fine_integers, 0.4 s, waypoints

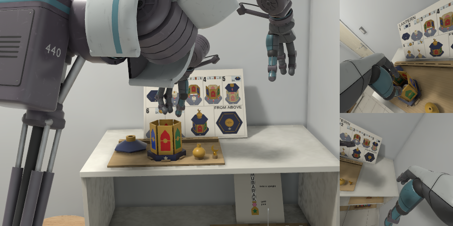R 664 -258 327, 0 0 -100, 100 0 0, 119, tips 21 -14 152, 30 130 154, 6 130 154. L 696 121 181, 2 8 -100, -35 -93 -8, 31, tips 21 -32 153, 30 -84 155, 5 -83 154. Base. Camera -665 -644 513, 85 49 -21, 49 -87 -4
66391,-25826,32741,-22209,-22211,-12,11900,2132,-1359,15191,2994,12965,15358,576,13032,15450,69593,12136,18106,-30094,5424,-147,3072,2140,-3242,15287,3013,-8365,15467,545,-8344,15413,0,0,0

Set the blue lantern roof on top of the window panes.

66367,-25838,32767,-22218,-22217,-8,11900,2124,-1353,15192,2996,12954,15362,572,13023,15453,69030,15790,20769,-28377,12617,-353,4443,2140,-2551,15286,3012,-9041,15466,545,-9053,15413,-2,-8,1
